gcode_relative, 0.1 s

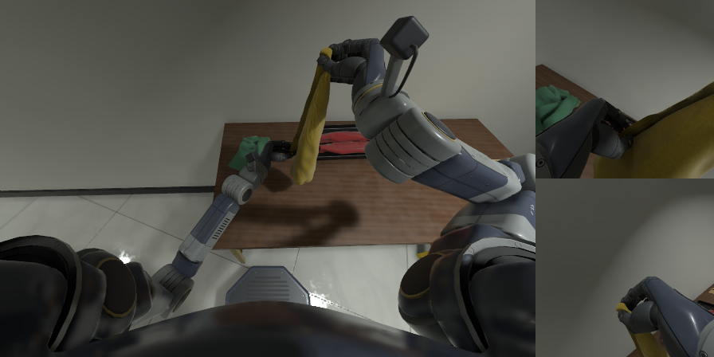R 477 -108 510, 74 62 -25, 67 -68 29, 0, tips 15 44 123, 21 55 125, 4 54 124, -13 50 122, -27 52 109. L 510 -85 216, 26 -95 -17, -96 -27 0, 5, tips 15 -37 124, 21 -57 125, 4 -56 125, -13 -55 122, -28 -57 110. Base. Head 0 57. Camera 103 -1 674, 54 0 -84, 0 -100 0

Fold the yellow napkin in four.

T2 G91 G1 X0.0 Y0.0 Z0.0 A0.0 B0.0 C0.0 S0.0
T2 M100 (thumb) 0.0 -1.2 -0.1
T2 M100 (index) 0.0 2.8 0.0
T2 M100 (middle) 0.0 2.5 -0.1
T2 M100 (ring) 0.0 1.3 0.0
T2 M100 (little) -0.4 1.2 0.0
